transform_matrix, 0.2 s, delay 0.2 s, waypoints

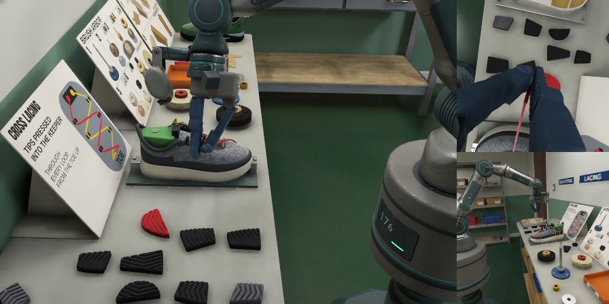R 652 -26 1048, 21 39 -89, 88 -47 1, 2. Base. Camera 849 650 1502, -29 -79 -54, -94 34 2
matrix: 0.414 0.884 0.215 0.652 0.792 -0.467 0.393 -0.026 0.448 0.008 -0.894 1.048; gripper: 0.002
base: 0.000 0.000 0.000

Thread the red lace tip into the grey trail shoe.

matrix: 0.378 0.922 0.080 0.622 0.907 -0.386 0.166 -0.021 0.184 0.010 -0.983 1.138; gripper: 0.001
